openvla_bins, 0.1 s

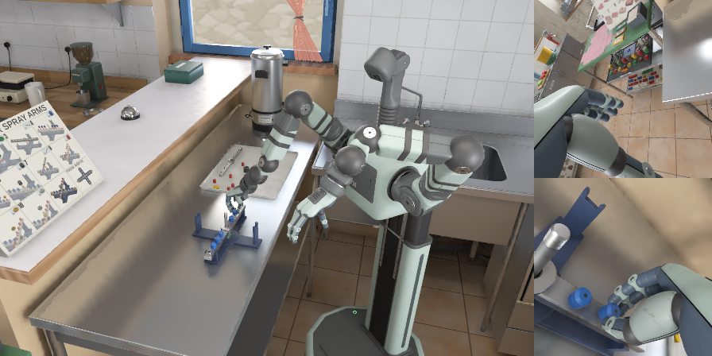R -120 121 1691, 0 87 49, -85 -26 46, 11, tips 13 27 105, 21 51 105, 6 49 105, -8 36 47. L 102 128 1106, 0 87 49, 90 -21 38, 81, tips 13 10 103, 18 -89 104, 3 -89 105, -11 -90 102. Base. Camera 1005, 0 -87 -49

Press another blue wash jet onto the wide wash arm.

128 130 129 128 128 128 0 128 128 128 128 128 128 128 128 128 128 128 128 128 128 128 128 128 128 255 128 128 128 128 128 128 128 128 128 128 128 128 128 128 128
